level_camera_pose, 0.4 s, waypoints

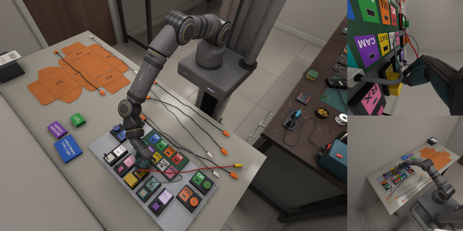R -90 640 212, -31 73 -61, 81 -14 -57, 0, tips 13 33 105, 14 45 106, 5 36 57. Base. Camera 696, 4 82 58, 100 -5 0
R477660303469573439581486443000t500500500i500500500m500500500 B500500500

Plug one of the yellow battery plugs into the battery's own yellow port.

R477664303473572436582483446000t502524489i504476488m500501496
